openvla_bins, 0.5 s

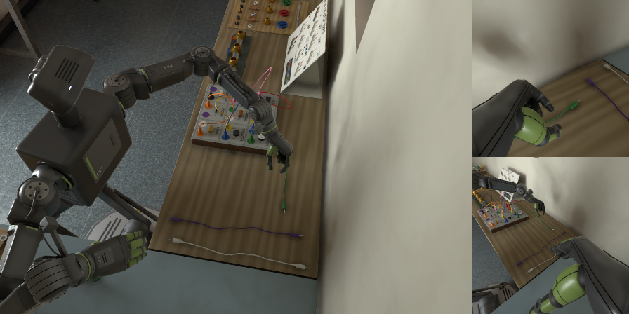R -291 211 911, -19 13 97, 94 -27 22, 96, tips 15 -12 123, 21 106 124, 4 106 125, -13 107 122, -28 104 102. L 147 42 1360, -16 86 48, -95 -26 15, 14, tips 15 -26 125, 15 -67 125, 7 -43 74, -10 -40 66, -21 -39 60. Base. Camera 1247, 2 -59 -81

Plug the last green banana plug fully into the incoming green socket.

128 128 128 128 128 128 255 128 128 128 128 128 128 128 128 128 128 128 128 128 128 128 147 191 144 81 96 101 36 128 128 128 128 128 128 128 128 128 128 128 128 128 128 128 128 128 128
